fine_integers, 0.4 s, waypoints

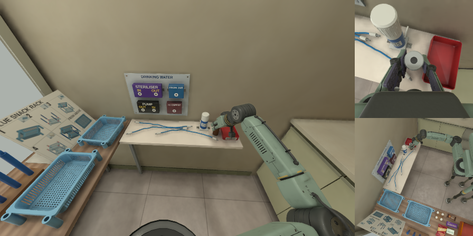R 694 -401 70, 59 -5 -81, -8 -100 1, 34. Base. Head -16 38. Camera 239 -24 554, 76 -22 -62, -28 -96 0
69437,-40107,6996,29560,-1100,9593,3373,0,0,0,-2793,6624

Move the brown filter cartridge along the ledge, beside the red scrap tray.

69455,-40093,6998,29555,-1105,9624,5590,1,-15,0,-2787,6625
